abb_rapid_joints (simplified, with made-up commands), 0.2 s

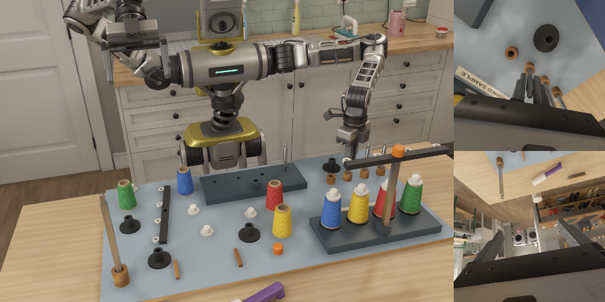R joints -16 137 44 91 112 -65 35, 516 -277 1358, 72 0 -70, 0 100 0, 110. L joints 114 68 -123 112 -86 77 -109, 396 323 971, 0 0 -100, -51 86 0, 15. Torso joints 450. Base. Camera 1401 -266 1652, -85 17 -50, 22 98 -4
T_ROB_R: MoveAbsJ [-16.1,137.2,44.1,90.9,111.8,-65.4,34.8], v10, fine, tool0;
T_ROB_R: g_MoveTo 110.0;
T_ROB_L: MoveAbsJ [113.9,68.0,-123.3,111.9,-85.9,76.7,-108.5], v10, fine, tool0;
T_ROB_L: g_MoveTo 14.8;
Set_torso [449.7];
Set_base [0.0,0.0,0.0];

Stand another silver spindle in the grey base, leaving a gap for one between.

T_ROB_L: MoveAbsJ [113.9,68.0,-123.2,111.9,-85.9,76.7,-108.6], v10, fine, tool0;
T_ROB_L: g_MoveTo 0.0;
